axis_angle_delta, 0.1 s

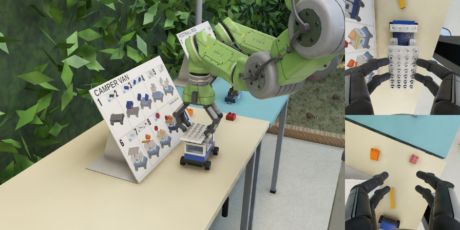R 429 -257 141, 17 -28 -95, -85 -53 0, 60, tips 18 -38 147, 18 38 146, -18 38 147, -18 -38 147. L 355 41 127, 1 1 -100, -97 -24 -1, 52, tips 18 34 136, 18 -34 136, -18 -34 137, -18 34 137. Base. Camera -162 934 629, 51 -76 -40, -83 -56 0

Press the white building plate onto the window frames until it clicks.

right position: 0.0 0.0 0.0; rotation: -0.31 0.70 -0.64 0.1; gripper: 6.0; thumb: 0.0 0.0 0.0; index: 0.0 0.0 0.0; middle: 0.0 0.0 0.0; ring: 0.0 0.0 0.0
left position: 0.7 -2.7 -0.6; rotation: -0.97 -0.22 -0.12 0.1; gripper: 3.7; thumb: 0.0 -0.3 0.0; index: 0.0 0.4 -0.1; middle: 0.0 0.4 0.0; ring: 0.0 -0.4 -0.1
base: 0.0 0.0 0.0
